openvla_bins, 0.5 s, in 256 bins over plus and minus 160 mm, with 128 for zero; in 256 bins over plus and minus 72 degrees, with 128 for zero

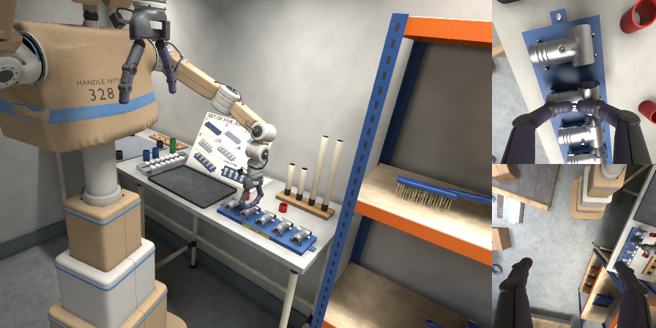R -191 -146 624, -11 91 39, 38 -32 86, 126, tips 0 -74 146, 0 74 147. L 16 170 1205, -11 91 39, 71 -21 68, 4, tips 0 11 129, 0 -9 130. Base. Camera 670, 10 -92 -39

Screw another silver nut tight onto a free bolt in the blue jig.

128 128 128 128 128 128 255 128 128 128 128 128 128 128 128 128 117 225 170 0 128 128 128 128 129 128 128 128 128
